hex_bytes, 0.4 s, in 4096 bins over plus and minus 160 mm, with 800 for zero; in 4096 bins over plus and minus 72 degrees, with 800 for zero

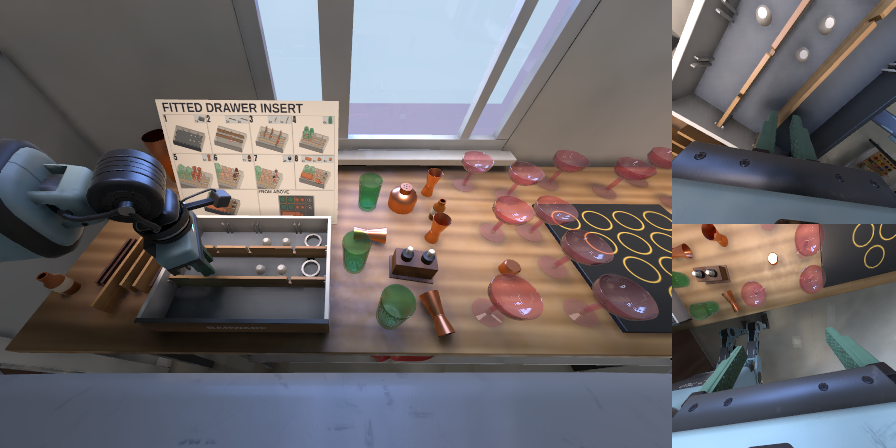R 413 118 86, 0 100 0, 100 0 0, 110. L -258 401 212, 0 100 0, 45 0 -89, 19. Base. Head 0 52. Camera 493, 0 79 62, 100 0 0

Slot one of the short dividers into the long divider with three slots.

8008008008008008000006436BF7EB8057F663CD4A800800800800800
